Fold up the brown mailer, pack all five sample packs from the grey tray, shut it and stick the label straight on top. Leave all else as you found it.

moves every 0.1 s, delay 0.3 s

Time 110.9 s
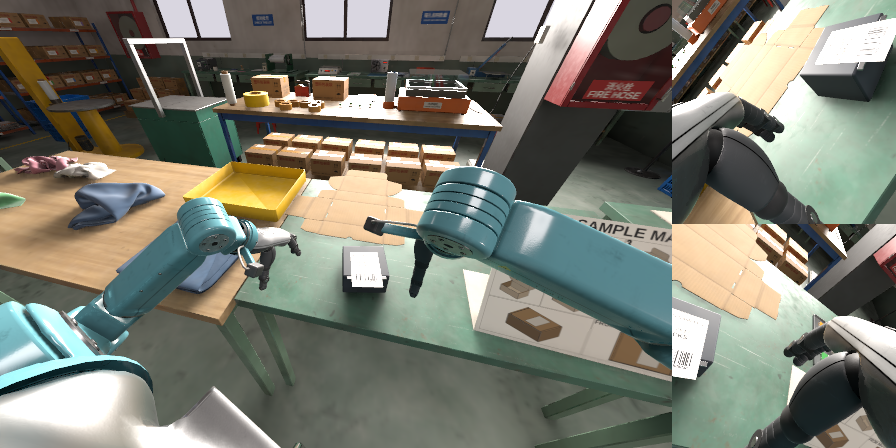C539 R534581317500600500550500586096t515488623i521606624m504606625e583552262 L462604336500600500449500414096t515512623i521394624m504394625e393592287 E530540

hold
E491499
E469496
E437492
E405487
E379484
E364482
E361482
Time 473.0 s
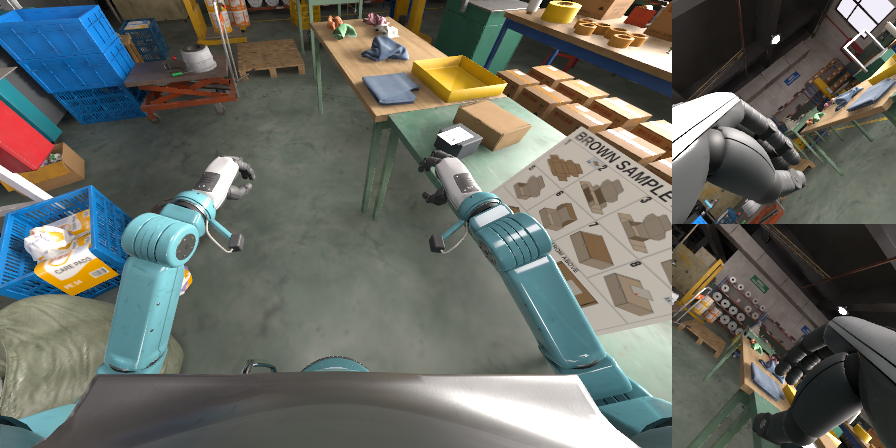C554 R545589343489574566488433573044t515517624i521576625m504576625e592602237 L444589344512574566487567427006t515464624i521443625m504443626e412609235 E500554

B542509490
B537508491
B533507492
B528506493
B524505494
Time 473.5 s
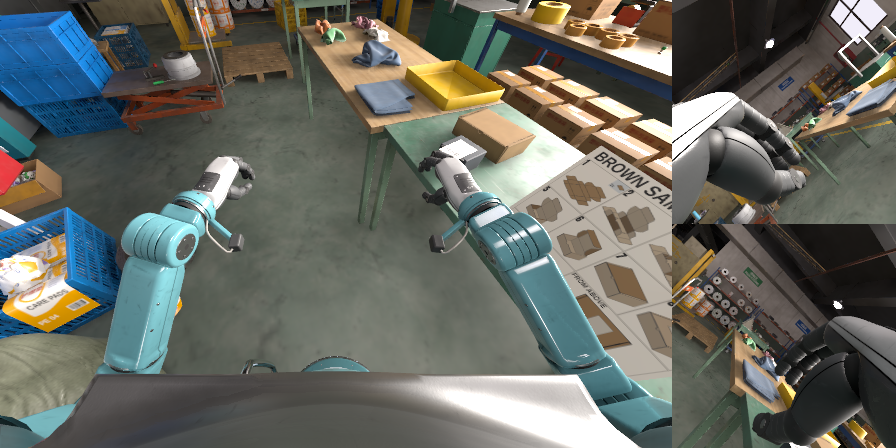C554 R545589343489574566488433573044t515517624i521576625m504576625e591602238 L444589344512574566487567427006t515464624i521443625m504443626e412609236 E500554

B519504495
B514503497
B509502498
hold
hold
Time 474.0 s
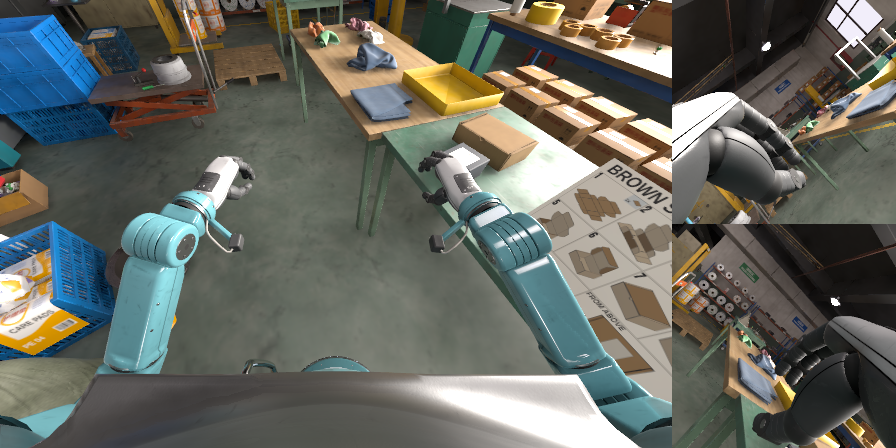C554 R545589343489574566488433573044t515517624i521576625m504576625e591602239 L444589344512574566487567427006t515464624i521443625m504443626e412609237 E500554

hold
hold
hold
B501501499
B503503496
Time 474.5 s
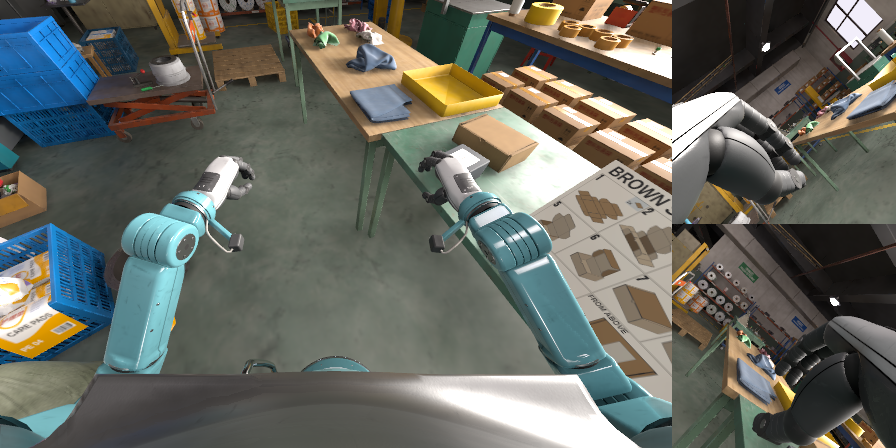C554 R545589343489574566488433573044t515517624i521576625m504576625e591602240 L444588344512574566487567427006t515464624i521443625m504443626e411609239 E500554

B507506491
B513510485
B518515479
B522518474
B525521470
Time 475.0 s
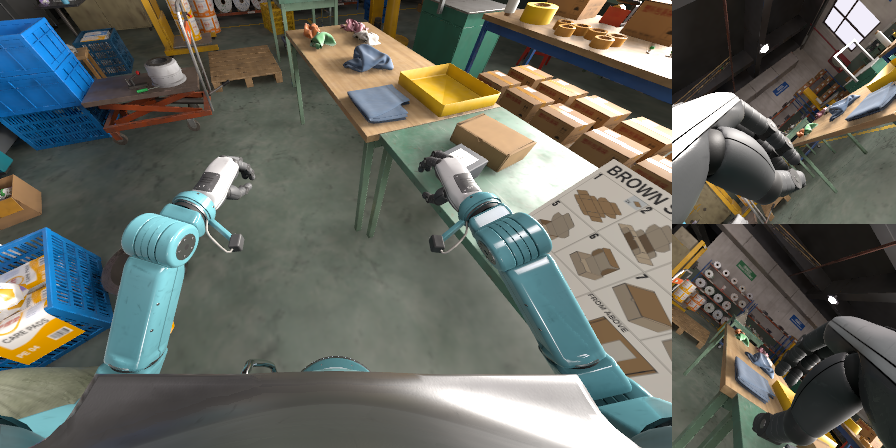C554 R545589343488574566488433573044t515517624i521576625m504576625e591602240 L444588344512574566487567427006t515464624i521443625m504443626e412609238 E500554

B529524465
B534528460
B538530455
B541533452
B543535448
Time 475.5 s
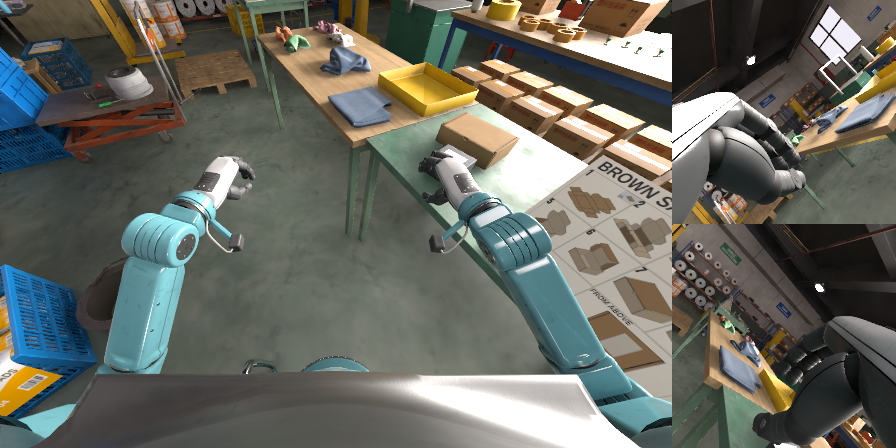C554 R545589343488574566488433573044t515517624i521576625m504576625e592602240 L444588344512574566487567427006t515464624i521443625m504443626e413609236 E500554

B546537445
B549538442
B552540440
B554541438
B555542436
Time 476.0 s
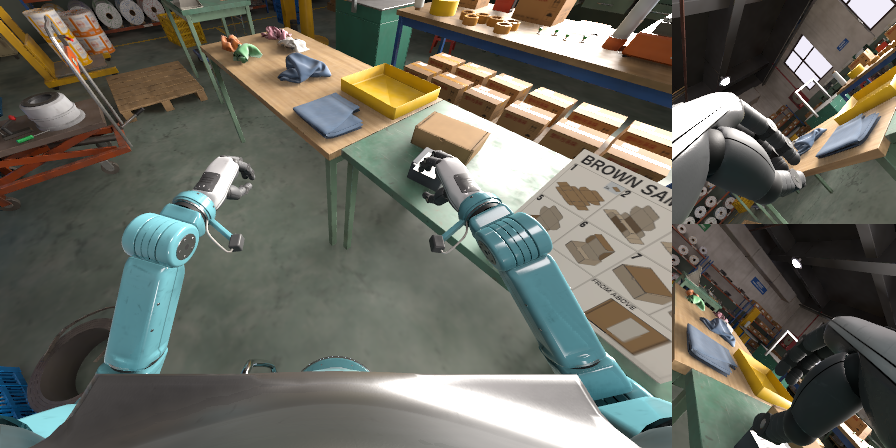C554 R545589343488574566488433573044t515517624i521576625m504576625e593602240 L444588344512574566487567427006t515464624i521443625m504443626e414609234 E500554

B555543435
B556544434
B557544434
B556543434
B555543435
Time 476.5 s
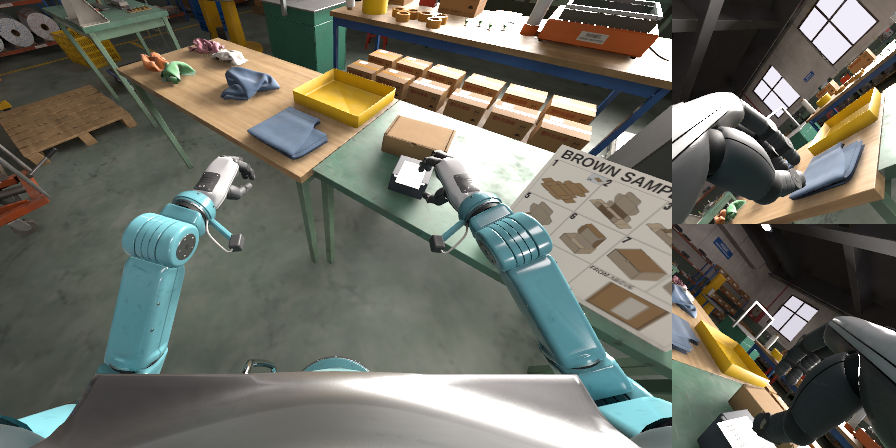C554 R545589343488574566488433573044t515517624i521576625m504576625e593602240 L444589344512574566487567427006t515464624i521443625m504443626e414609234 E500554

B555542436
B553541438
B551540440
B549539442
B547537445
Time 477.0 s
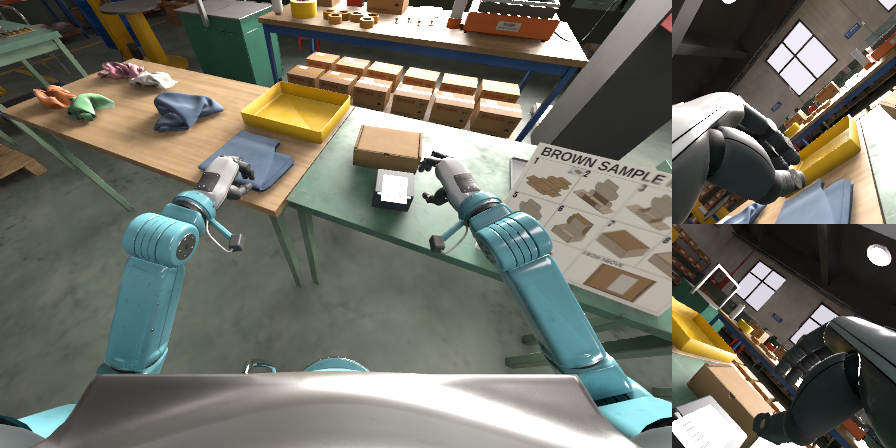C554 R545589343488574566488433573044t515517624i521576625m504576625e593602240 L444589344512574566487567427006t515464624i521443625m504443626e414609234 E500554

B544534448
B540532452
B536530456
B533527461
B530524465
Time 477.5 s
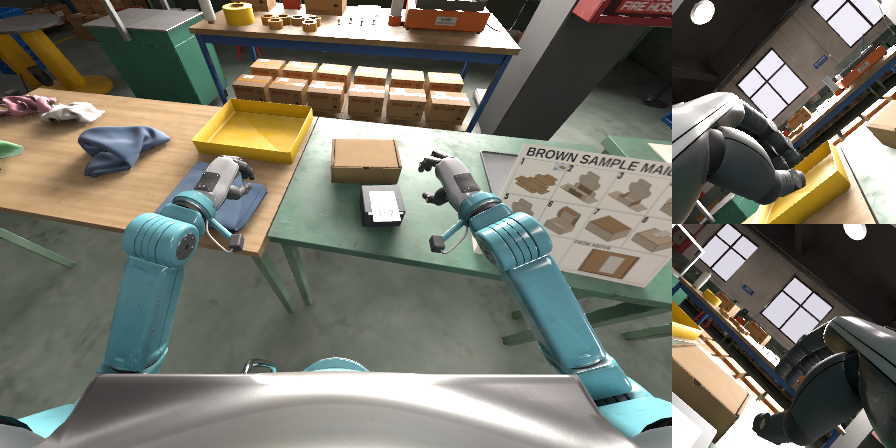C554 R545589343489574566488433573044t515517624i521576625m504576625e593602240 L444589344512574566487567427006t515464624i521443625m504443626e413609235 E500554

B525521470
B521517475
B516514480
B512510485
B508506490
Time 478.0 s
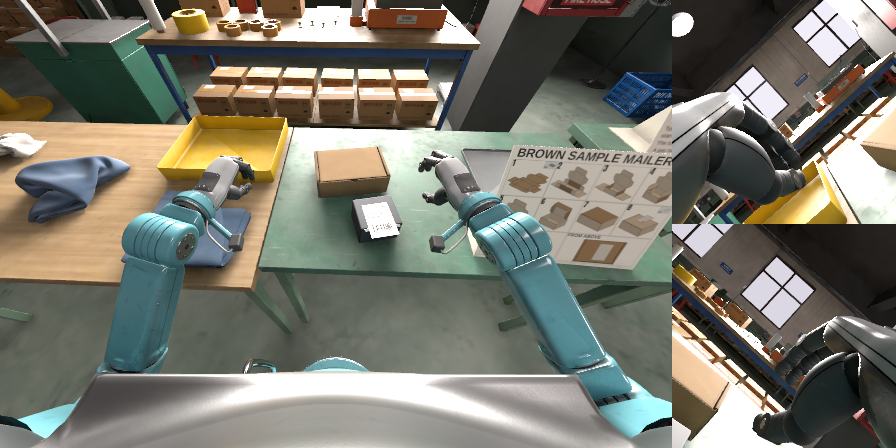C554 R545589343489574566488433573044t515517624i521576625m504576625e592602240 L444589344512574566487567427006t515464624i521443625m504443626e412609236 E500554

hold
hold
hold
hold
hold
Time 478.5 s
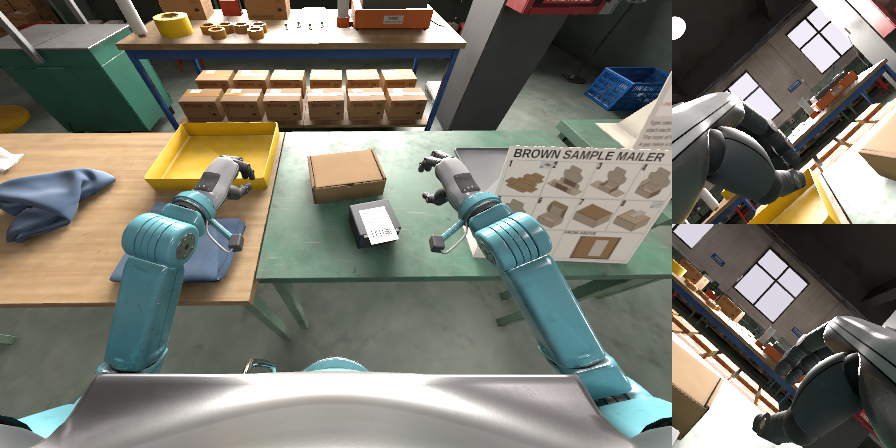C554 R545589343489574566488433573044t515517624i521576625m504576625e591602240 L444589344512574566487567427006t515464624i521443625m504443626e411609238 E500554

hold
hold
R493507482502499500500
R487514465504498501500
R484516457504498501500
R484517458504498501500
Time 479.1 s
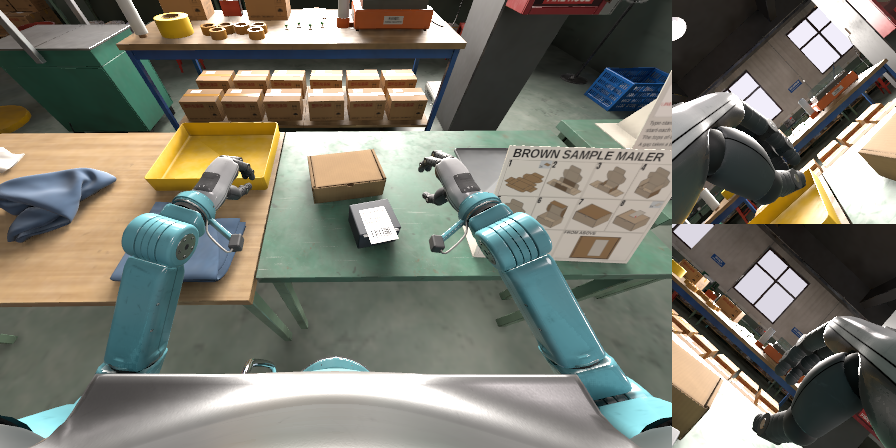C554 R545589343489574566488433573044t515517624i521576625m504576625e591602240 L444589344512574566487567427006t515464624i521443625m504443626e411609239 E500554

R484518459505498501500
R484517458505498500500
R484517457504498500500
R485518462503498501500
R488520484502499501500
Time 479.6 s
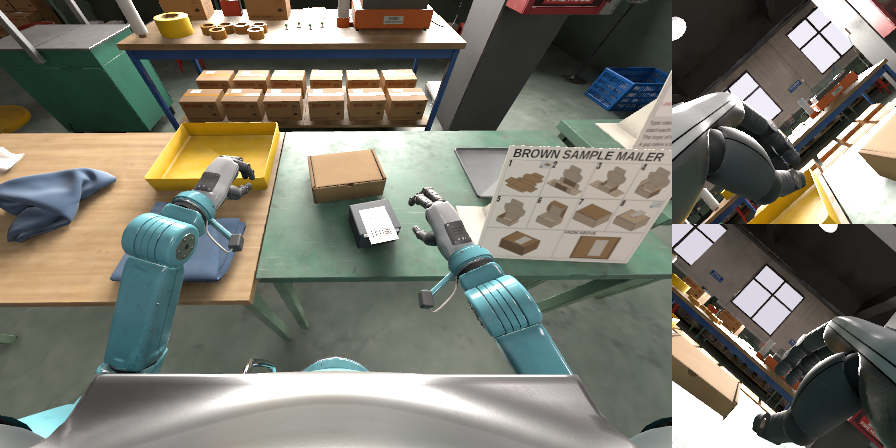C554 R536597322485569571486427567044t515517624i521576625m504576625e583604212 L444589344512574566487567427006t515464624i521443625m504443626e411609238 E500554

R490523507
R492525523501500500500
R494524526
R496514517
R499504506
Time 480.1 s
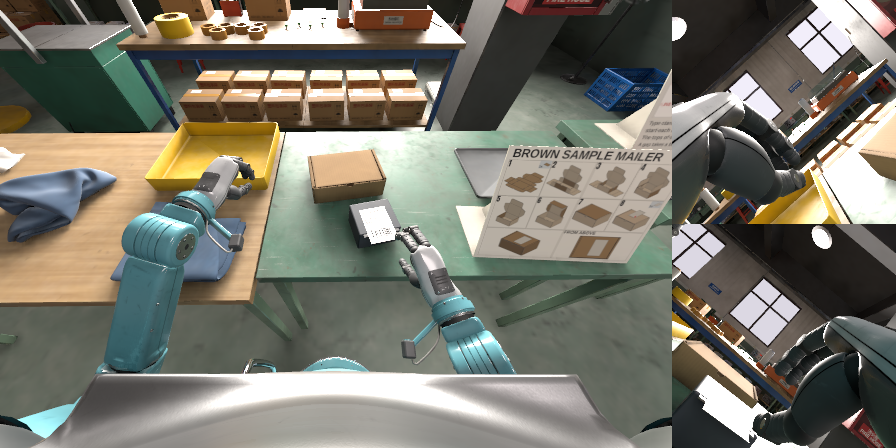C554 R529607310483565574486424563044t515517624i521576625m504576625e569600192 L444589344512574566487567427006t515464624i521443625m504443626e411609239 E500554

hold
hold
R500500500
hold
hold
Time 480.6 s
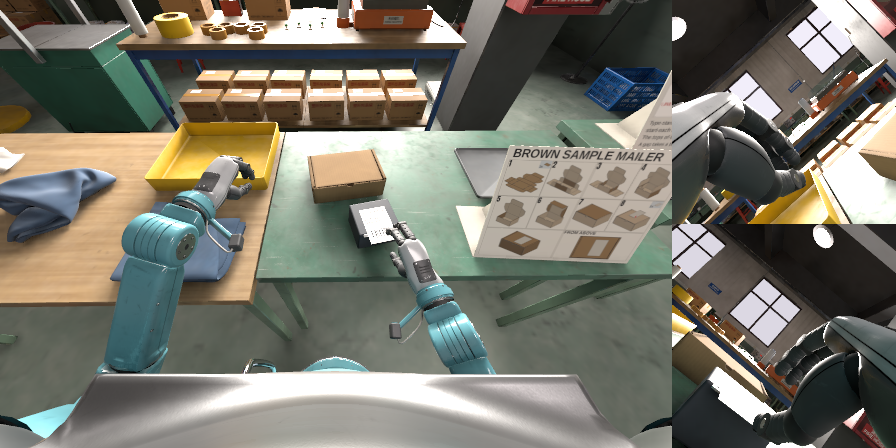C554 R527614317483564575485423562044t515517624i521576625m504576625e565604199 L444588344512574566487567427006t515464624i521443625m504443626e411609239 E500554

R500500499
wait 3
R498510511
R496519522
R496519523
R497514517
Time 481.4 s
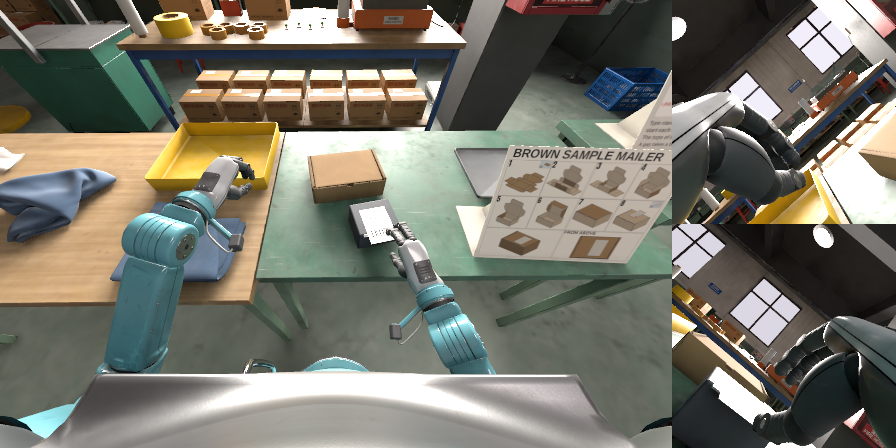C554 R527614317483564575485423562044t515517624i521576625m504576625e565604199 L444589344512574566487567427006t515464624i521443625m504443626e411609239 E500554

R497511513
R497510511
R498506507
hold
hold
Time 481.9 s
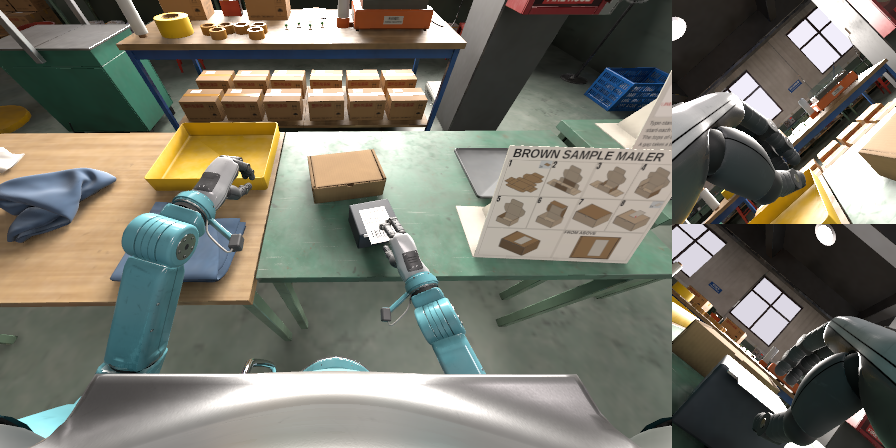C554 R525622327483564575485423562044t515517624i521576625m504576625e561608208 L444589344512574566487567427006t515464624i521443625m504443626e411609239 E500554

hold
Rt500505500i500496500m500495500
hold
Ri500496500
Rt500504500i500496500m500496500
Ri500496500m500496500
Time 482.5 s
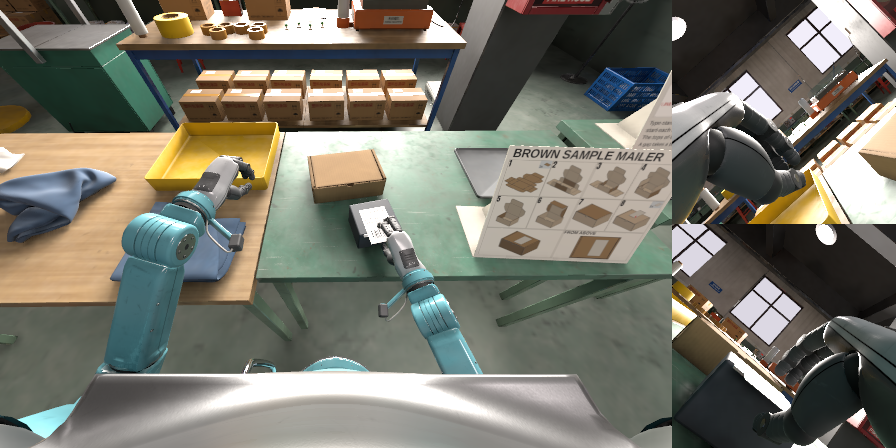C554 R525623329483564575485423562042t515518624i521575625m504575625e560609209 L444589344512574566487567427006t515464624i521443625m504443626e411609239 E500554

Rt500504500i500496500m500496500
Rt500504500i501496500m500496500
Rt500504500i501496500m500496500
Rt500504500i500496500m500496500
Rt500504500i500496500m500496500
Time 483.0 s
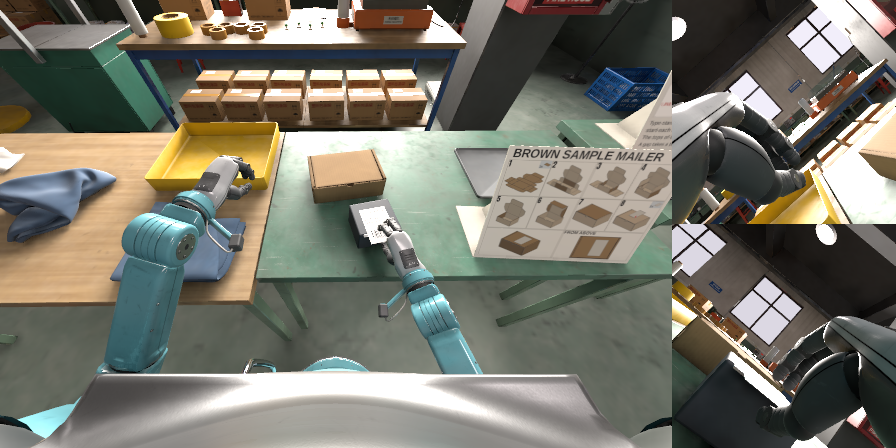C554 R525623329483564575485423562029t515524624i521568625m504568625e560609209 L444589344512574566487567427006t515464624i521443625m504443626e411609239 E500554

Rt499504500i500496500m500496500
Rt499504500i500496500m500496500
Rt500504500i500496500m500495500
Rt500504500i500496500m500495500
Rt500504500i500496500m500495500
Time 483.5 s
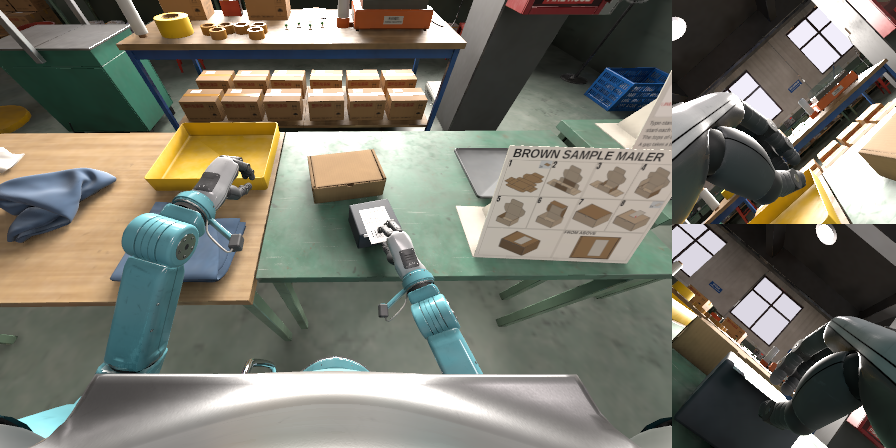C554 R525623329483564575485423562017t515530624i521562625m504562625e560609209 L444589344512574566487567427006t515464624i521443625m504443626e411609239 E500554

Rt500504500i500496500m500495500
Rt500504500i500495500m500495500
Rt500505500i500495500m500498500
Rt500501500i500497500
Rt502515494i499492496m500494497
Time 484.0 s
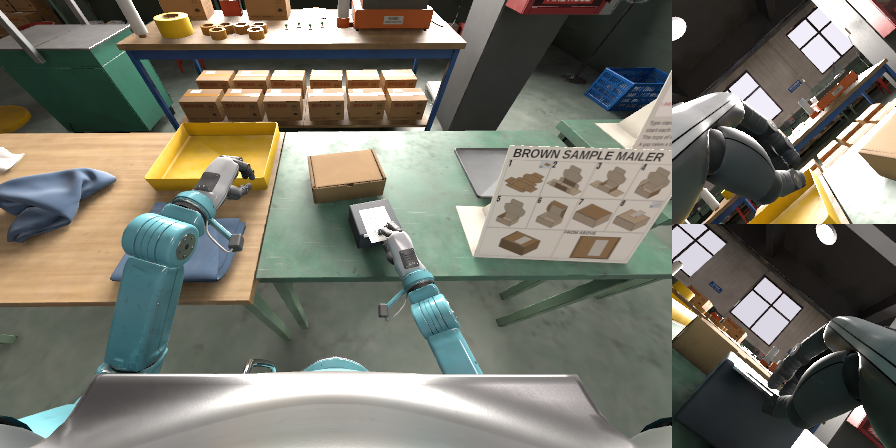C554 R525623329483564575485423562005t515536624i521556625m504555625e560609209 L444589344512574566487567427006t515464624i521443625m504443626e411609239 E500554

Rt504529486i498483491m501489494
Rt505537479i498476486m501485491
Rt505533481
R500498500t504533481m500484491 L502502502498503501500
R500489501 L506506506495509504500
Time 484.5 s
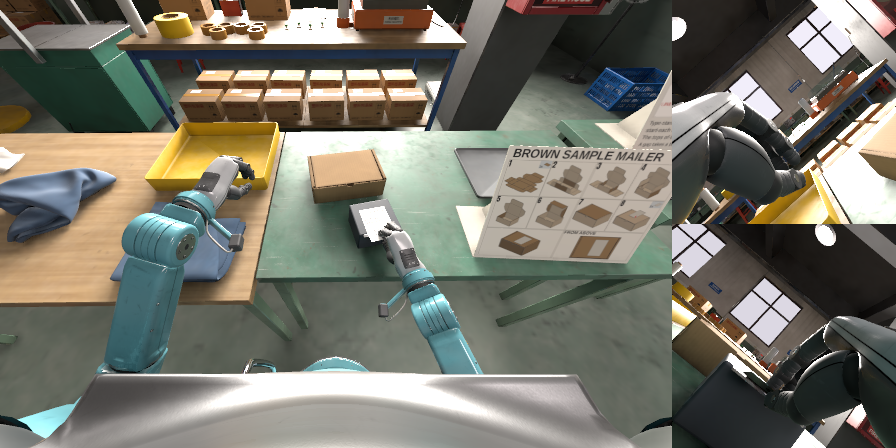C554 R525623329483564575485423562000t516541623i522553625m504554626e560609209 L444589344512574566487567427006t515464624i521443625m504443626e411609239 E500554

R500480502t505532482i498476487 L509508508493513506500
R500474503 L509509508492514506500
R499471504e518501514 L508509508492514506500
R498469505e517501517 L508509509492514506500
R496470507 L509509509492514506500
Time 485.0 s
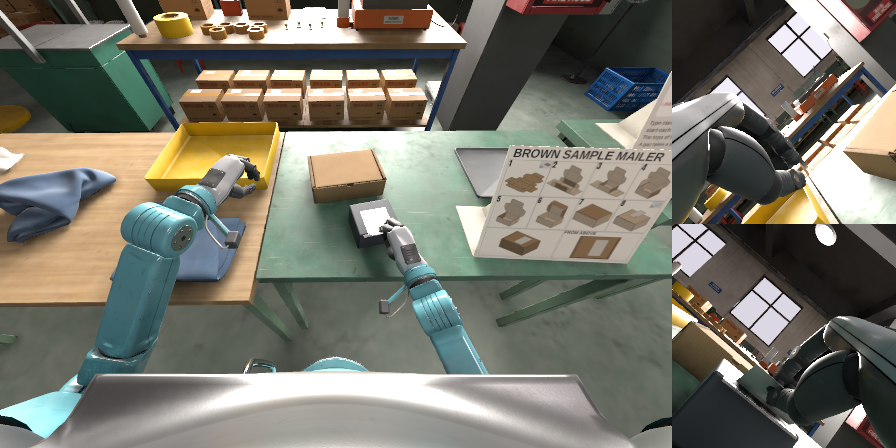C554 R525618329483564575485423562000t515543622i521552624m506552625e563609211 L447591346515579559475561425006t515464624i521443625m504443626e405606244 E500554

R493474508 L509509508492514506500
R487482511500501500500 L509509508492514506500
R479490515500502501500e481506522 L509509509492514506500
R474495517500503500500e481505526 L509509509492514506500
R473497518500503500500e484503528 L509510509492514506500
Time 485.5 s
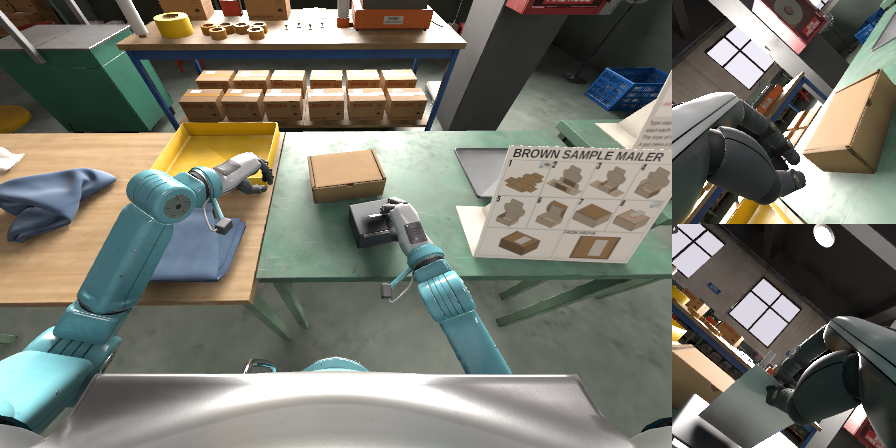C554 R523603333483564575485423563000t516543622i521552625m506552625e569610220 L452596350519589542449546427006t515464624i521443625m504443626e394596258 E500554

R473498518500502500500e486502528 L510509509492514506500
R473497517500502500500e487500529 L510509509492514506500
R473497517500502500500e488498530 L510509509492514507500
R473497517500502500500e488496531 L510509508492514506500
R479498513500502500500e491496525 L510509508492514506500
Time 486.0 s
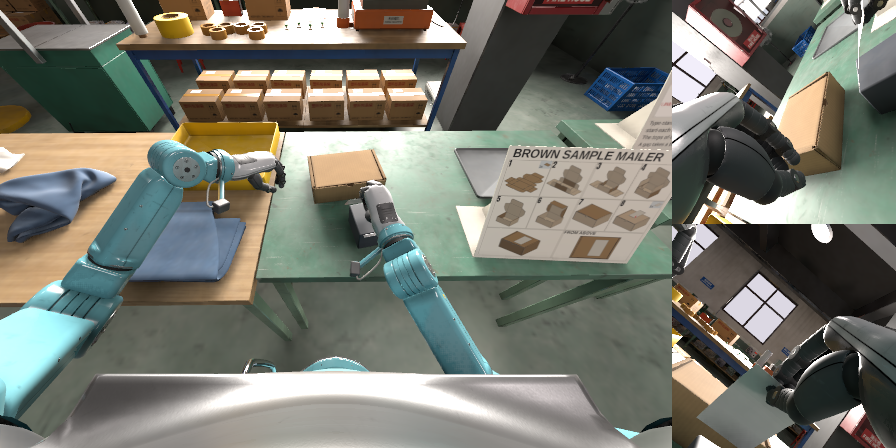C554 R510600342487564575488423563000t516543622i521552625m506552625e560612234 L457602354516596524427528438006t515464624i521443625m504443626e395588272 E500554

R490499506e497498513 L510510509493514506500
L508507507495510505500
L504503503497505503500
R500499500t505530483m499485491
hold
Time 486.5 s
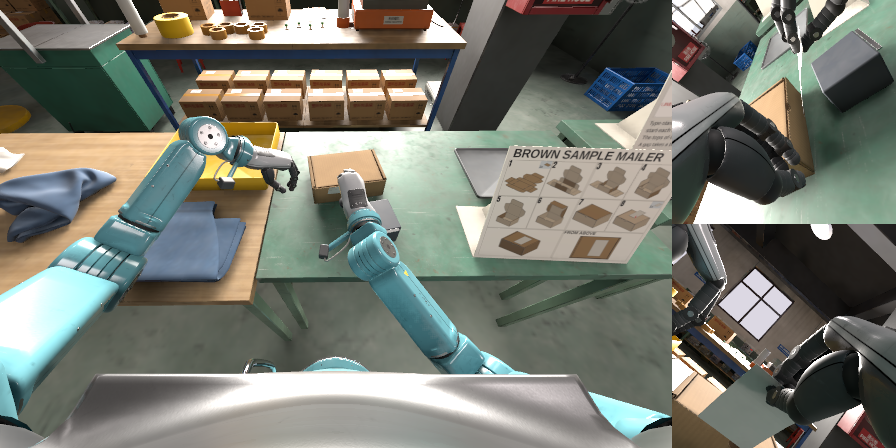C554 R499599349490564576491423564000t516543622i521552625m506552625e555611247 L462607358509599506410510457006t515464624i521443625m504443626e404581286 E500554

R500500500
B503499500
B514497502
B528495503
B541493504
